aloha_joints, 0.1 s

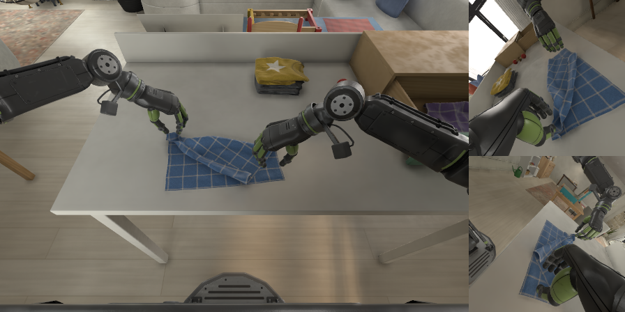R joints 61 47 -66 108 93 -65 -36, 417 -101 907, 1 1 -100, 3 100 1, 33, tips 15 23 124, 21 71 125, 4 72 125, -13 72 122, -27 74 109. L joints 87 46 -98 81 120 -55 -57, 529 180 911, 0 0 -100, -18 98 0, 19, tips 15 -31 124, 21 -64 127, 4 -65 126, -13 -65 122, -30 -70 111. Torso joints 417. Base. Head 0 54. Camera 97 0 1376, 59 0 -81, 0 -100 0
[1.519, 0.802, -1.711, 1.410, 2.100, -0.968, -1.000, 0.20, 0.015, -0.031, 0.124, 0.021, -0.064, 0.127, 0.004, -0.065, 0.126, -0.013, -0.065, 0.122, -0.030, -0.070, 0.111, 1.061, 0.820, -1.154, 1.885, 1.618, -1.141, -0.626, 0.35, 0.015, 0.023, 0.124, 0.021, 0.071, 0.125, 0.004, 0.072, 0.125, -0.013, 0.072, 0.122, -0.027, 0.074, 0.109, 0.417, 0.000, 0.000, 0.000, 0.000, 0.941]

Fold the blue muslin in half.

[1.521, 0.813, -1.711, 1.425, 2.096, -0.966, -0.994, 0.46, 0.015, -0.018, 0.124, 0.021, -0.075, 0.125, 0.004, -0.077, 0.125, -0.012, -0.075, 0.121, -0.028, -0.077, 0.110, 1.061, 0.821, -1.154, 1.885, 1.618, -1.141, -0.627, 0.35, 0.015, 0.023, 0.124, 0.021, 0.072, 0.125, 0.004, 0.072, 0.125, -0.013, 0.072, 0.122, -0.027, 0.074, 0.109, 0.417, 0.000, 0.000, 0.000, 0.000, 0.941]
